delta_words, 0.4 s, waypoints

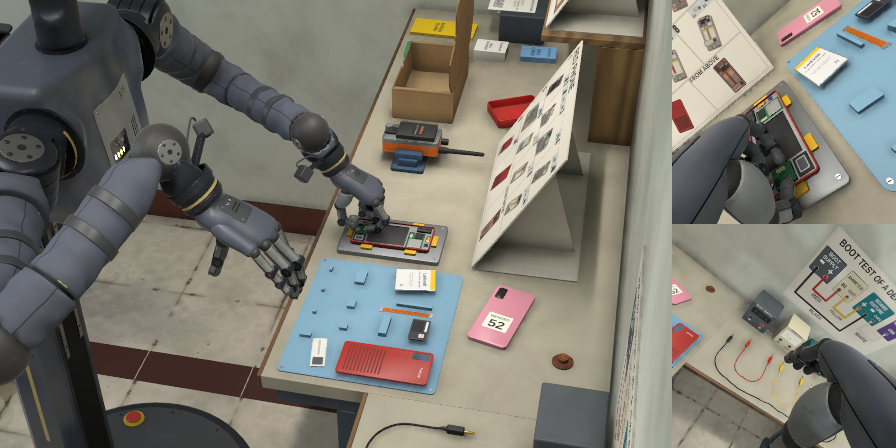R -145 973 1154, 0 100 0, 97 0 -23, 96, tips 15 -12 123, 21 106 124, 4 106 125, -13 107 122, -28 104 102. L 0 1326 1692, -2 100 -4, -96 -1 28, 10, tips 18 -29 107, 18 -63 109, 6 -45 64, -10 -42 57, -22 -41 52. Base. Camera 1339, -2 61 79, 100 4 0

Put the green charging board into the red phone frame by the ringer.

R right 0 L right 0 open 5t500503500i500496500m500500501r500501501l500500500 B500500500
